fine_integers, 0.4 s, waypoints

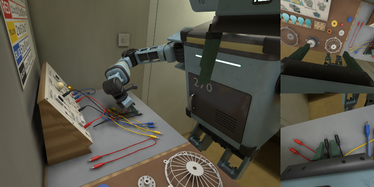R 276 -310 16, -62 -1 -79, -2 100 0, 22. L 397 220 370, 0 0 -100, 0 -100 0, 110. Base. Camera 621 319 441, -47 -79 -41, -87 48 7
27607,-30967,1561,216,-24784,109,2238,39743,22011,36979,31403,22,7,11000,0,0,0

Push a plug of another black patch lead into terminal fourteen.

27606,-30965,1263,128,-24812,103,206,39807,21983,36928,31406,20,-5,11000,1,1,-1
